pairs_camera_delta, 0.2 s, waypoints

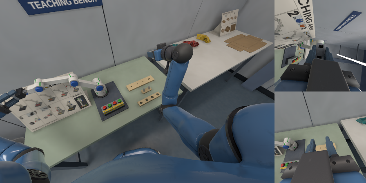R 90 -227 572, -39 -35 85, 88 -41 24, 36. L -651 17 522, 49 -70 53, 0 -60 -80, 30. Base. Camera 1507, 0 -60 -80

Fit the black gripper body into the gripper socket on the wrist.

R: position x=+0 y=+0 z=+0 | L: position x=+11 y=-6 z=+5 rotation rx=+0.4 ry=+0.1 rz=+0.5 grip=-28 | base forward=+0 left=+0 turn_left=+0.0
